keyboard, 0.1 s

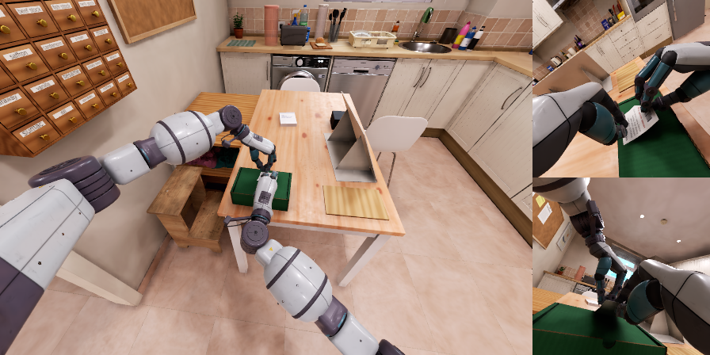R 3 561 536, 10 51 85, 33 -83 46, 0, tips 21 49 153, 30 64 154, 5 66 153. L -9 563 616, 6 100 -1, -100 6 -1, 0, tips 21 -52 153, 30 -67 155, 6 -63 154. Base. Head 7 45. Camera 1428, 0 71 70, 100 0 0

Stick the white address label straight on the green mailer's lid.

R> w1 L> d5 f5 s1
